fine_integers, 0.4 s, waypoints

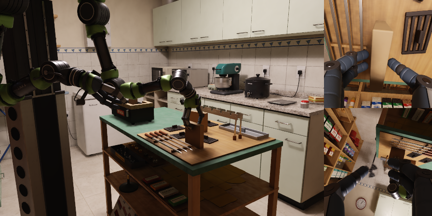R 439 -83 288, 53 59 -60, -84 41 -34, 34, tips 0 -26 146, 12 25 147, -12 25 147. L 563 329 111, 9 -5 -99, 51 86 0, 33, tips 0 26 145, 12 -24 146, -12 -24 146. Base. Camera 962 -774 440, -45 87 -20, 89 46 -2
43886,-8313,28847,-13287,17832,2185,3365,0,-2586,14559,1152,2486,14652,-1151,2493,14660,56297,32877,11134,8031,29331,-412,3251,0,2551,14508,1152,-2408,14638,-1151,-2413,14635,0,0,0

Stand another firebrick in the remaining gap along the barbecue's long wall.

43872,-8324,28852,-13285,17824,2180,3360,0,-2595,14555,1151,2496,14646,-1152,2479,14688,56279,32879,11155,8030,29330,-410,2007,0,1908,14507,1152,-1770,14638,-1151,-1775,14635,-1,0,-6
